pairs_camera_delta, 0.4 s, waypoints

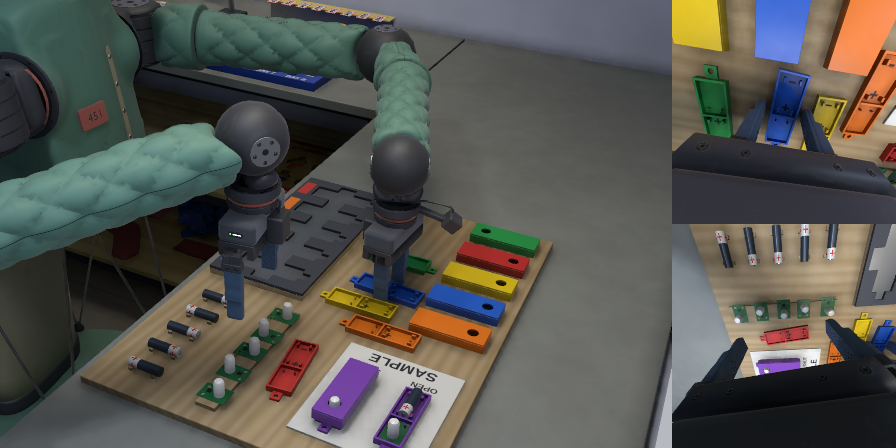R -108 78 1098, -4 86 50, 28 -47 83, 110. L 83 96 1301, -4 86 51, -50 42 -76, 50. Camera 1579, 4 -86 -50

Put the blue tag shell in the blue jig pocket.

R: position x=+0 y=+0 z=+0 | L: position x=+0 y=+0 z=+0 grip=-22
